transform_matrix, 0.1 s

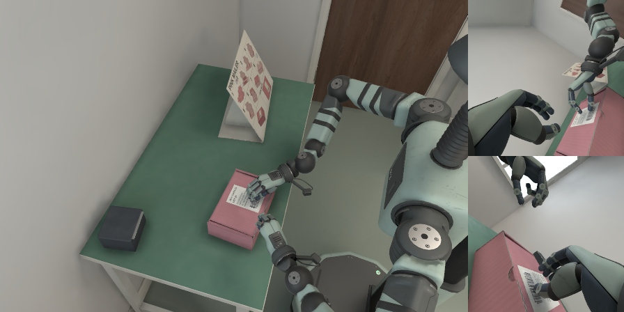R 484 49 880, 42 45 -78, 53 58 62, 18, tips 6 23 105, 18 54 105, 3 54 106, -11 54 102. L 416 169 951, 53 -49 -69, -51 47 -72, 16, tips 13 -25 104, 20 -53 105, 5 -53 105, -8 -34 55. Base. Camera 308 656 1830, 25 -60 -76, -92 -38 0
right matrix: -0.736 0.528 0.423 0.484 0.677 0.580 0.454 0.049 -0.006 0.621 -0.784 0.880; gripper: 0.018; thumb: 0.006 0.023 0.105; index: 0.018 0.054 0.105; middle: 0.003 0.054 0.106; ring: -0.011 0.054 0.102
left matrix: -0.677 -0.507 0.534 0.416 -0.736 0.467 -0.490 0.169 0.000 -0.725 -0.689 0.951; gripper: 0.016; thumb: 0.013 -0.025 0.104; index: 0.020 -0.053 0.105; middle: 0.005 -0.053 0.105; ring: -0.008 -0.034 0.055
base: 0.000 0.000 0.000

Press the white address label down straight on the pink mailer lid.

right matrix: -0.737 0.533 0.416 0.494 0.676 0.582 0.452 0.073 -0.002 0.614 -0.789 0.873; gripper: 0.031; thumb: 0.017 0.010 0.106; middle: 0.003 0.053 0.106
left matrix: -0.676 -0.508 0.533 0.416 -0.737 0.471 -0.485 0.169 -0.004 -0.721 -0.693 0.950; thumb: 0.013 -0.024 0.104; index: 0.019 -0.054 0.105; ring: -0.008 -0.034 0.054
